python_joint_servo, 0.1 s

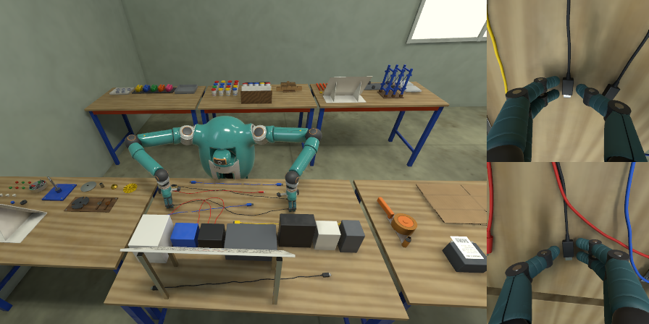R joints 76 89 -78 126 85 -72 42, 362 -321 885, 2 -2 -100, 97 23 1, 24, tips 0 -21 146, 12 20 147, -12 21 147. L joints 66 97 -72 117 88 -70 43, 372 418 884, 1 6 -100, -100 -9 -2, 24, tips 0 21 145, 12 -20 147, -12 -20 147. Torso joints 473. Base. Camera 1285 230 1966, -78 -7 -63, -5 100 -4
right.servo_j([1.318, 1.547, -1.361, 2.195, 1.483, -1.252, 0.736])
right.gripper.move(0.024)
right.move_thumb(0.000, -0.021, 0.146)
right.move_index(0.012, 0.020, 0.147)
right.move_middle(-0.012, 0.021, 0.147)
left.servo_j([1.157, 1.687, -1.256, 2.034, 1.536, -1.220, 0.754])
left.gripper.move(0.024)
left.move_thumb(0.000, 0.021, 0.145)
left.move_index(0.012, -0.020, 0.147)
left.move_middle(-0.012, -0.020, 0.147)
torso.move(0.473)
base.move(0.000, 0.000, 0.000)

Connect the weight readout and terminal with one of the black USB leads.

right.servo_j([1.302, 1.535, -1.368, 2.187, 1.463, -1.239, 0.741])
right.gripper.move(0.025)
left.servo_j([1.143, 1.674, -1.263, 2.026, 1.519, -1.204, 0.759])
left.gripper.move(0.025)
left.move_index(0.012, -0.021, 0.147)
left.move_middle(-0.012, -0.021, 0.147)
